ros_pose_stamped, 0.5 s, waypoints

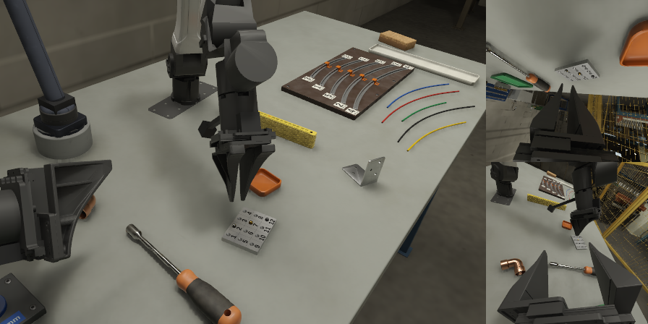R 251 -144 149, 32 91 -28, 83 -12 54, 75. L 375 21 56, 46 -45 -77, 66 75 -5, 15. Camera 603 -407 475, -37 71 -59, 85 52 9
right_pose: {position: {x: 0.2506, y: -0.1444, z: 0.1492}, orientation: {x: -0.487, y: -0.636, z: -0.569, w: 0.186}}
right_gripper: {position: 0.0750}
left_pose: {position: {x: 0.3746, y: 0.0214, z: 0.0562}, orientation: {x: 0.326, y: 0.881, z: -0.142, w: 0.311}}
left_gripper: {position: 0.0153}

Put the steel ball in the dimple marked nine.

left_pose: {position: {x: 0.3839, y: 0.0049, z: 0.0213}, orientation: {x: 0.361, y: 0.863, z: -0.137, w: 0.326}}
